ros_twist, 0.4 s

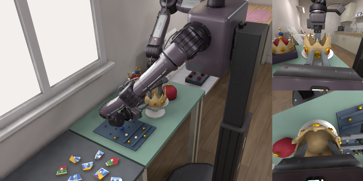R 352 7 119, 0 -1 -100, 22 98 -1, 71. L 369 90 113, -22 -98 0, -97 22 -7, 23. Base. Camera -296 1084 966, 49 -68 -54, -83 -56 -5

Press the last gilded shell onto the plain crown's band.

right_twist: {linear: {x: 0.000, y: 0.000, z: 0.000}, angular: {x: 0.00, y: 0.00, z: 0.00}}
right_gripper: {position: 0.071}
left_twist: {linear: {x: 0.006, y: -0.010, z: 0.001}, angular: {x: 0.00, y: 0.00, z: -0.02}}
left_gripper: {position: 0.021}
cmd_vel: {linear: {x: 0.000, y: 0.000}, angular: {z: 0.000}}
